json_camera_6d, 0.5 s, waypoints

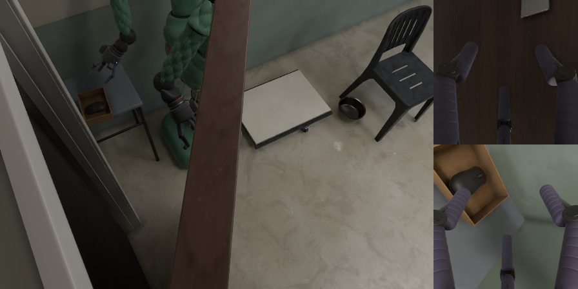R -572 -336 1585, -67 66 34, -49 -5 -87, 83. L -71 -18 1225, 48 84 27, 45 -50 74, 71. Camera 2230, 6 -47 -88
{"right": {"position": [-0.572, -0.336, 1.585], "rotation": [0.556, 0.750, -0.358, -0.488, -0.053, -0.871], "gripper": 0.083}, "left": {"position": [-0.071, -0.018, 1.225], "rotation": [-0.754, 0.229, 0.616, 0.452, -0.499, 0.739], "gripper": 0.071}}

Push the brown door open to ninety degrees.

{"right": {"position": [-0.572, -0.336, 1.585], "rotation": [0.556, 0.750, -0.357, -0.489, -0.052, -0.871], "gripper": 0.083}, "left": {"position": [-0.047, -0.012, 1.224], "rotation": [-0.753, 0.230, 0.616, 0.453, -0.498, 0.740], "gripper": 0.071}}
